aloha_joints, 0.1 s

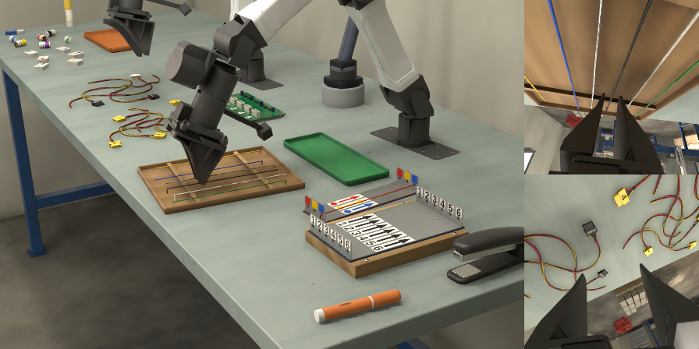R joints -13 -1 107 59 75 3, 353 -321 941, 32 19 -93, 20 95 26, 75. L joints 7 28 94 30 87 -5, 518 239 845, 47 -10 -88, 22 98 0, 20. Camera 1158 1429 1406, -50 -78 -38, -83 55 -3
[0.124, 0.489, 1.634, 0.522, 1.526, -0.088, 0.26, -0.225, -0.024, 1.861, 1.023, 1.316, 0.052, 1.00]

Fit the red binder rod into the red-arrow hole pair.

[0.105, 0.406, 1.638, 0.555, 1.523, -0.100, 0.26, -0.225, -0.024, 1.861, 1.023, 1.316, 0.052, 1.00]
